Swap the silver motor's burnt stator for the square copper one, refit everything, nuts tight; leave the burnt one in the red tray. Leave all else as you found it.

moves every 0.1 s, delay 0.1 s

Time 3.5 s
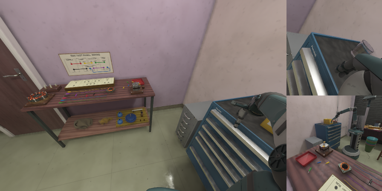C536 R634607339499600501572500569096t515488623i521606624m504606625e554536256 E512536

hold
B502500501
B507500503
B514500506
B522500509
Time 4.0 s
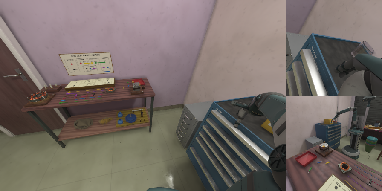C536 R634607339499600501572500569096t515488623i521606624m504606625e554536256 E512536

B529500512
B535500515
B541501517
B547501520
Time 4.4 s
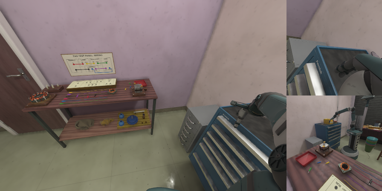C536 R634607339499600501572500569096t515488623i521606624m504606625e554536256 E512536

B552501520
B556501522
B560501524
B564502526
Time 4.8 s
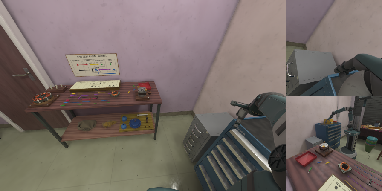C536 R634607339499600501572500569096t515488623i521606624m504606625e554536256 E512536

B567502528
R499500501 B570502527
B571502527
B571502528
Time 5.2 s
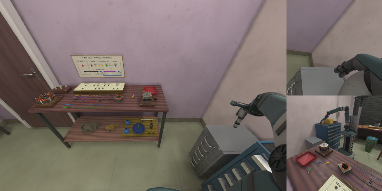C536 R634607339499600501572500569096t515488623i521606624m504606625e554536256 E512536

B571502528
R500500500 B570502528
B569502527
B566502526
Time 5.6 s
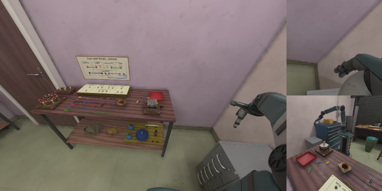C536 R634607339499600501572500569096t515488623i521606624m504606625e554536252 E512536

B563502525
B559502523
B556501521
B551501519
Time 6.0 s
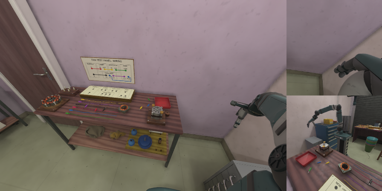C536 R634607339499600501572500569096t515488623i521606624m504606625e554536256 E512536

B545501518
R500499498 B539501516
B534501513
B527501510
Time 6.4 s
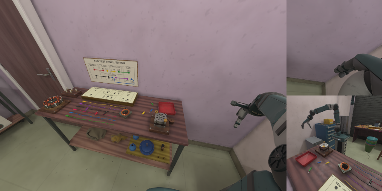C536 R634607339499600500572500569096t515488623i521606624m504606625e554536256 E512536

B520501507
B512500504
B505500502
B501500505
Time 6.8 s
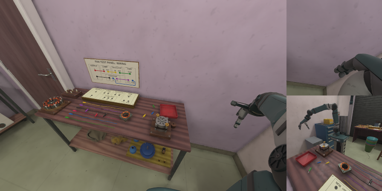C536 R634607339499600500572500569096t515488623i521606624m504606625e554536256 E512536

B500500510
B500500517
B500500524
R500500501 B500500531
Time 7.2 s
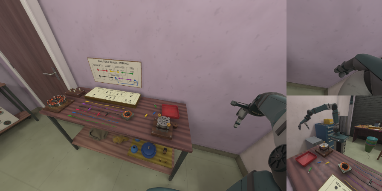C536 R634607339499600501572500569096t515488623i521606624m504606625e554536256 E512536

R499500501 B500500536
B500500541
B500500547
B500500553
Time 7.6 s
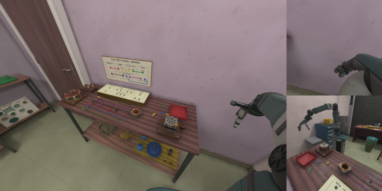C536 R634607339499600501572500569096t515488623i521606624m504606625e554536256 E512536

B500500558
B500500562
B500500567
B500500570
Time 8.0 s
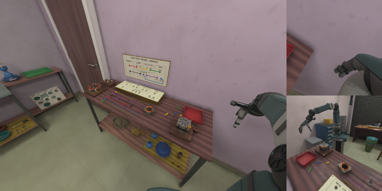C536 R634607339499600501572500569096t515488623i521606624m504606625e554536256 E512536

B500500574
R499500501 B500500576
B499500579
B499501581
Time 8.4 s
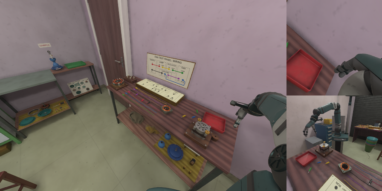C536 R634607339499600501572500569096t515488623i521606624m504606625e555536255 E512536

B500501583
B500501583
B500501583
B500501583
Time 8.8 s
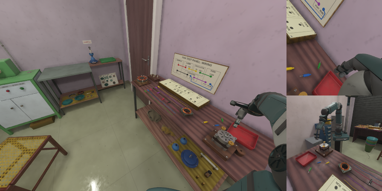C536 R634607339499600501572500569096t515488623i521606624m504606625e554536256 E512536

B500501582
B500501580
B499501578
B499501575
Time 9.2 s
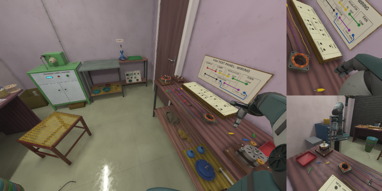C536 R634607339499600501572500569096t515488623i521606624m504606625e554536256 E512536

B500501572
R500500500 B500501569
B499501564
B499501560
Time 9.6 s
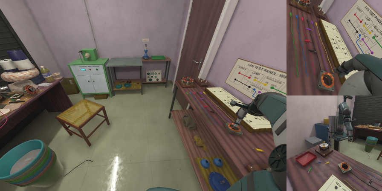C536 R634607339499600501572500569096t515488623i521606624m504606625e554536256 E512536

B499501555
B500501550
R500500500 B500501544
B499501537
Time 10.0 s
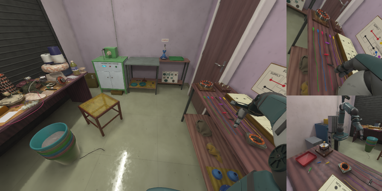C536 R634607339499600501572500569096t515488623i521606624m504606625e555536256 E512536

B499501530
R501500499 B500501525
B500501519
B499501511
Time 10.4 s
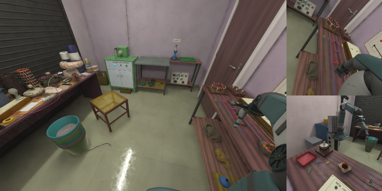C536 R634607339499600501572500569096t515488623i521606624m504606625e554536256 E512536

B499501505
hold
hold
hold
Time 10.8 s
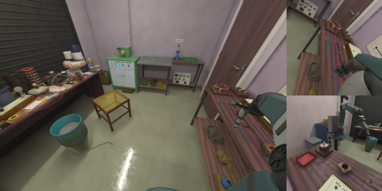C536 R634607339499600501572500569096t515488623i521606624m504606625e554536256 E512536

hold
B500500500 E495500
E477501
E450502
E418503
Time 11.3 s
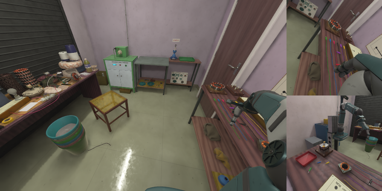C536 R624607350499600501566500575096t515488623i521606624m504606625e552536261 E507536

E388504
E365505
E349506
E344506
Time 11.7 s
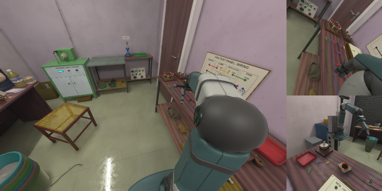C537 R543607398499600500518500598096t515488623i521606624m504606625e527535284 E476537

E347506
E359505
E380504
E408503
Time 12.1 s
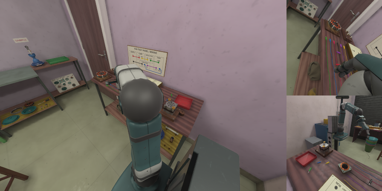C539 R425606389499600500452500588096t515488623i521606624m504606625e486535290 E436539

E442502
hold
hold
hold
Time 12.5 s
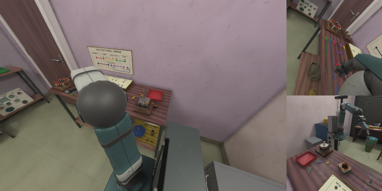C539 R403606377499600499440500580096t515488623i521606624m504606625e477535288 E428539

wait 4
Rm500497500
Ri498500500m500480498
Ri496500500m500453483
Ri495500500m502444459
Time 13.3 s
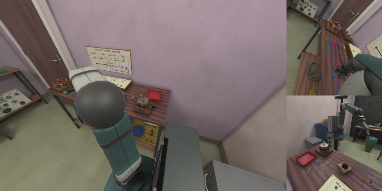C539 R403606376499600499439500579091t515488623i519606624m504583622e477535288 E428539

Rm502461454
Ri498500500m502484467
hold
hold
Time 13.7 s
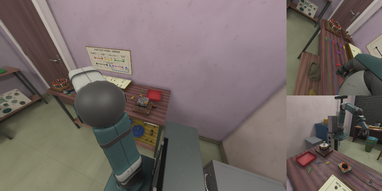C539 R403606376499600499439500579072t515488623i516605624m506544576e477535288 E428539

R510501507500503500500t500502501i499498501
R521501514500506500500t500512501i499489501m500500499
R532501520500508500500i500488501
R541502525500510500500t500512501i500488500
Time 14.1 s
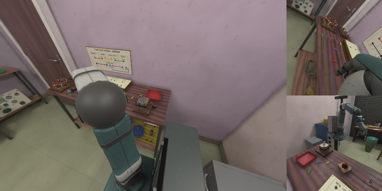C539 R411607381499600499446500584058t515496625i515595626m506543574e478535288 E428539

R546503525500512500500t500507499i500489500
R548502524500512500500t500506499i500487500
R550502522500511499500t500509499i500488500
R551503520501511499500t500511500i500488500
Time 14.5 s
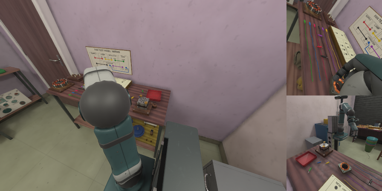C539 R431608391499600499461500592041t515506625i515580625m506543574e480535288 E428539

R552503517501512500500t500511500i500490500
R553502515500512500500t500511500i500495500
R554502513500512499500t500509500i500497500
R555502510500512499500t500502499i500495499
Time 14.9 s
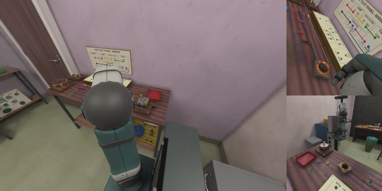C539 R452609397499600500479500598023t515519624i515572625m506543574e482534286 E428539

R555502507500512499500t501513497i502481495m500500498
R555502505500512499500t500503499i500496499m500501500
R555503502500512499500t501517497i502487497m500500498
R555503500500512499500t500497502i499510503m500500501
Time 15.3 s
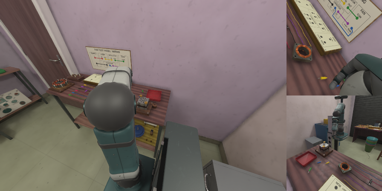C539 R475610399499600499497501600010t516528623i516561623m506544573e483534285 E428539

R555502497501512499500m500500501
R555502495501512499500t499492502
R551503493500512499500
R545503492500510499500
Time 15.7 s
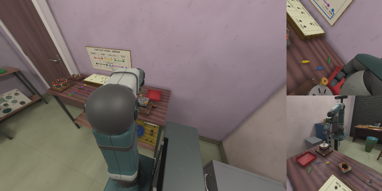C539 R496611397499600500515500599018t515524625i515569626m506544574e484534284 E428539

R534501493500508499500t500499500
R524500494500505499500
R513500496
R506500498500501500500
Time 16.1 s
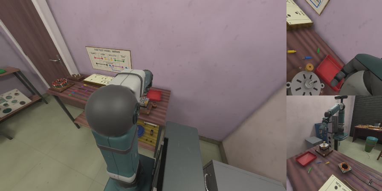C539 R507612394500600500523500597018t515523625i515570626m506544574e484534283 E428539

hold
hold
R504513499500501500500
R507526497
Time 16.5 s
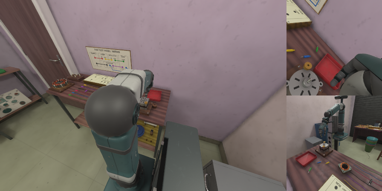C539 R508614394500600500524500597018t515523625i515570626m506544574e484534284 E428539

R508534496499501500500
R507537496499502500500
R504533498500501500500
R501525499
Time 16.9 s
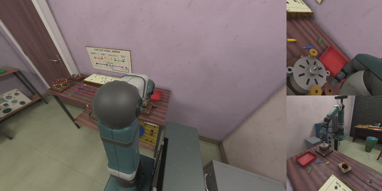C539 R510629393500600499526501597018t515523625i515570626m506544574e486535289 E428539

R500514500
hold
hold
hold
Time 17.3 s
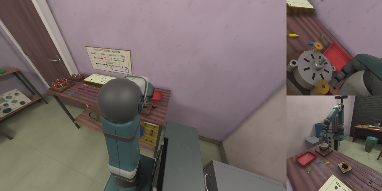C539 R510633393500600500526500597018t515523625i515570626m506544574e486535291 E428539

hold
R494499493500499500500
R488499487501498500500
R483500491501497500500
R482500501500496500500
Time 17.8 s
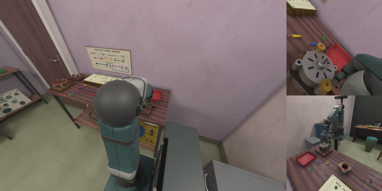C539 R507632390500600501524499597020t515523625i515573626m506544574e485534287 E428539

R484501511499496500500i501494499
R490500517499497500500i501492499
R501500519i500496499
R510500517500502500500i500499500
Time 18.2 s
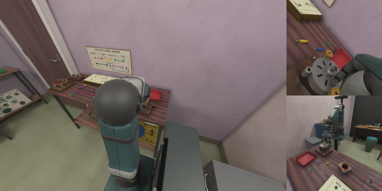C539 R503632395500600500519500598019t515523625i515570625m506544574e486535292 E428539

R515500508501504500500i500501500
R518500500501504500500t497505499
R516500491500504500500t494510499
R509500485t493515498
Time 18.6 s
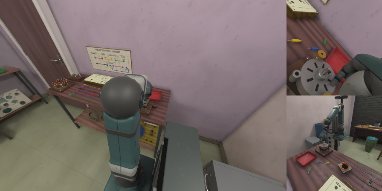C539 R509632396500600500524500597028t517514625i515570625m506544574e487535293 E428539

R499500481t497512498
R490500482500499500500t500502500
R484500492500497500500t502498501
R482500502500495500500t502496501
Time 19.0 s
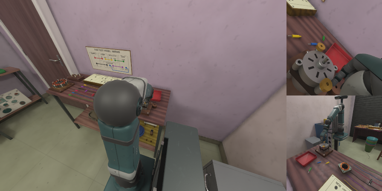C539 R506632390500600500524500597019t514526624i514575626m506544574e485534287 E428539

R484500510500495500500
R491500516i501492499
R501500520i500496500
R510500518500501500500i500499500
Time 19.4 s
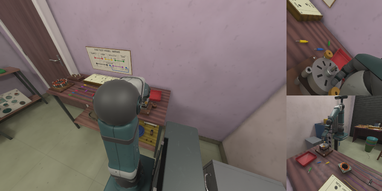C539 R503632396500600500520500598018t515523625i515569625m506544574e486535292 E428539

R516500508500503500500
R519500499500504500500t497505499i500501500
R516500491501504500500t492510499
R509500485501503500500t493514498
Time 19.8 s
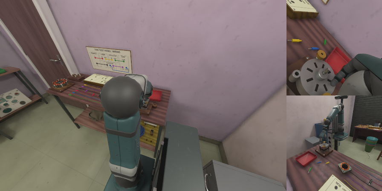C539 R509632396500600499524501597028t518514625i515570625m506544574e487535293 E428539

R498500481500501500500t496512498
R490500482500498500500t500502500
R485500492500496500500t502498501
R482500502500495500500
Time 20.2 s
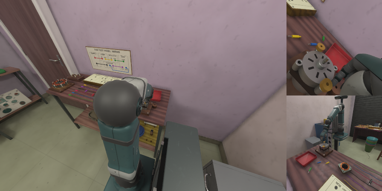C539 R507632390500600501524499597017t513526624i515573626m506544574e485534287 E428539

R484500510499496500500t501498500
R491500516499497500500i501493499
R501500520500499500500
R509500518500502500500i500499500
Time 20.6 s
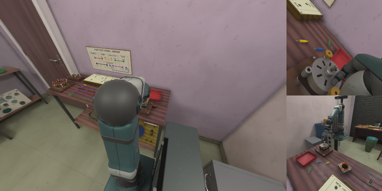C539 R503632395500600500519500598018t515524624i515570625m506544574e486535292 E428539

R515500508500504500500
R519500500501504500500
R516500491501504500500t494510499
R509500484501503500500t494515499
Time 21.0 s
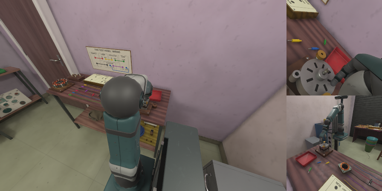C539 R509632397500600500524500597028t517514625i515570625m506544574e487535293 E428539

R499500481500500500500t497512499
R490499483500498500500t500502500
R484500492500496500500t502498500
R482500501500495500500t502496500
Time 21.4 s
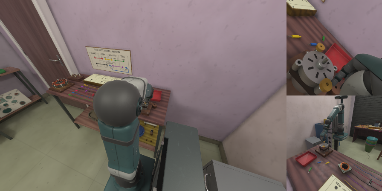C539 R507632390500600501524499597017t514526624i515573626m506544574e485534287 E428539

R484501510499496500500
R491501517499497500500i501492499
R501500520500500500500i500496499
R510500517500502500500i500499500
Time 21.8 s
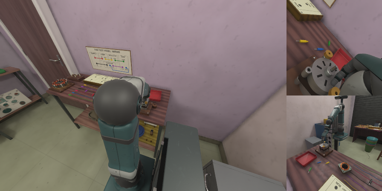C539 R503632395500600500519500598018t515523624i515570625m506544574e486535292 E428539

R515499508500504500500i500501500
R518499500501504500500t497505500
R516500491501504500500t493510499
R511500485t493515498
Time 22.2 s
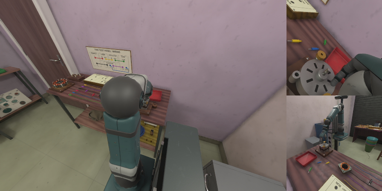C539 R509632396500600500525500597028t518514625i516570625m506544574e487535293 E428539

R505500489500501499500t496512498
Rt500502500
Rt502498501
Rt502496501
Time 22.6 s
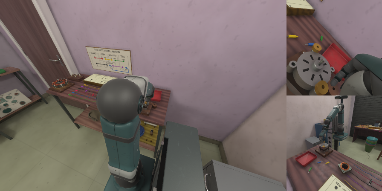C539 R510632393500600500526500597016t513526624i516570625m506544574e486535290 E428539

R499500498
R494500492500499500500
R488500488500498500500
R483500492500497500500
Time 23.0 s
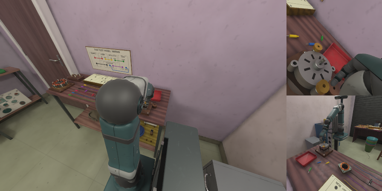C539 R509632391500600500525500597019t515523624i516570625m506544574e485534287 E428539

R482500501500496500500
R484501510499496500500
R490500517499497500500i501492500
R501500520500500500500i500496500
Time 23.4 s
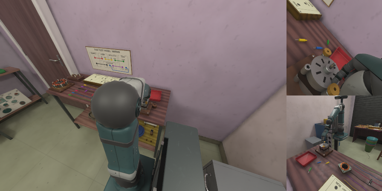C539 R503632393500600500520500598019t515523624i515572625m506544574e486535290 E428539

R510500517500502500500i499499500
R515500508500503500500
R518500500501504500500t497506499i500501500
R516500491501504500500t493510499
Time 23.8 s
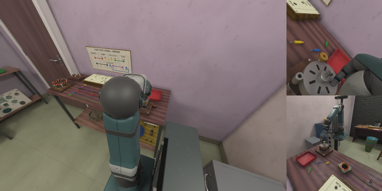C539 R507632397500600499523501597029t521513625i515570625m506544574e487535294 E428539

R509500484501503500500t493515498
R499500481500500500500t497512498
R490499483500498499500t501502500
R485500492500496500500t502498501
